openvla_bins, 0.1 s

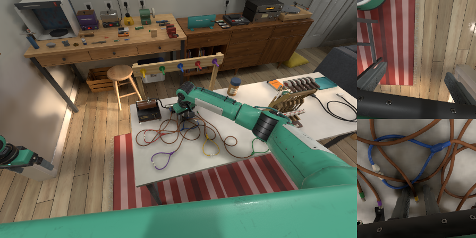R 25 -12 869, -5 56 83, -86 39 -32, 25. L -593 205 619, 0 62 79, -99 8 -6, 110. Base. Head -6 52. Camera 691, 0 -62 -79

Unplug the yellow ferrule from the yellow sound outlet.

128 125 124 128 128 128 59 128 128 128 128 128 128 255 128 128 128 128 128
